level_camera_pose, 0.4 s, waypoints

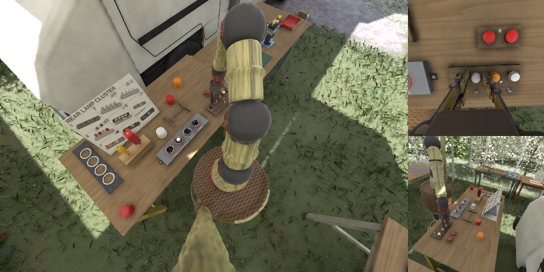R 82 845 633, 0 100 0, 64 0 77, 37. Base. Camera 895, 0 92 39, 100 0 0
R521711408500600500564500577037 B500500500

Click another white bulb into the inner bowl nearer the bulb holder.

R521711408500600499563500578000
